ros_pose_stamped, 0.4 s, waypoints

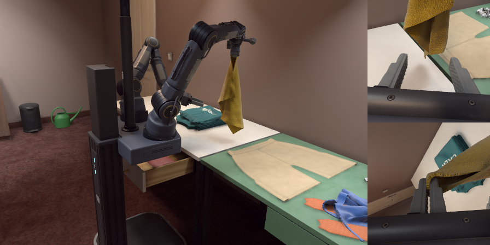R 578 -84 1326, 56 57 -60, -41 -43 -80, 3. L 450 38 1032, 78 -54 -31, -56 -83 0, 60. Base. Camera -563 -1260 1491, 53 78 -33, 83 -56 2
right_pose: {position: {x: 0.5779, y: -0.0837, z: 1.3262}, orientation: {x: -0.829, y: 0.334, z: -0.172, w: 0.414}}
right_gripper: {position: 0.0030}
left_pose: {position: {x: 0.4498, y: 0.0382, z: 1.0323}, orientation: {x: 0.773, y: -0.240, z: 0.561, w: 0.173}}
left_gripper: {position: 0.0600}
base: {forward: 0.0000, left: 0.0000, turn_left: 0.000}

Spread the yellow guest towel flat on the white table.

right_pose: {position: {x: 0.5784, y: -0.0798, z: 1.3260}, orientation: {x: -0.772, y: 0.443, z: -0.228, w: 0.395}}
right_gripper: {position: 0.0000}
left_pose: {position: {x: 0.4491, y: 0.0212, z: 1.0395}, orientation: {x: 0.785, y: -0.187, z: 0.574, w: 0.137}}
base: {forward: -0.0002, left: 0.0002, turn_left: 0.000}
